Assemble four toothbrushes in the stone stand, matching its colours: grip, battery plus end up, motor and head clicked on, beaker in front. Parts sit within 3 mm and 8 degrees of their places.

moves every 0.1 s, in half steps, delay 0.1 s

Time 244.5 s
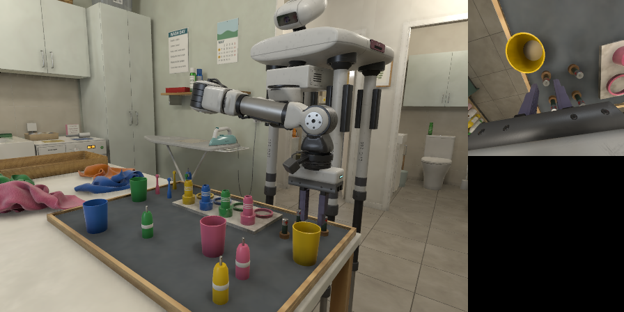C510 R546570396501600499423501564030e479497455

hold
R500502500
R500510500
R500518500499500498500
R500522500
R498522501500500500479
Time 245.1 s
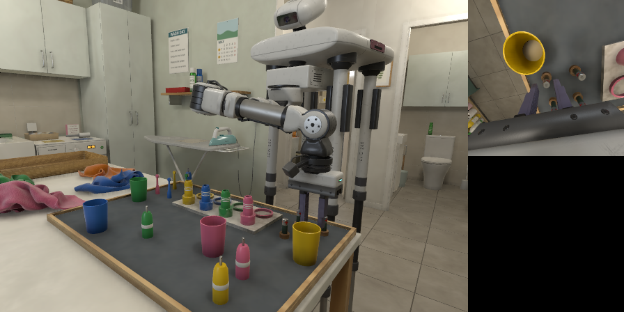C510 R547573396502600499423502564030e479499455

R500516500
hold
R500502500
hold
hold
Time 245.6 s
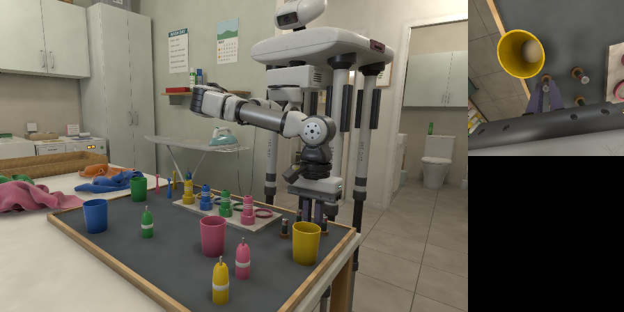C510 R547575396501600499423502564013e479500455

hold
hold
R500488500
R499472503
R491448509
R479430515
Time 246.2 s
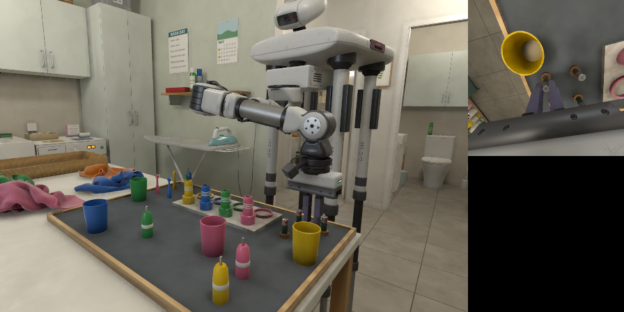C510 R546569396501600499423502564013e478497456

R459426530
R443436542
R431450553
R425460556
R422468558
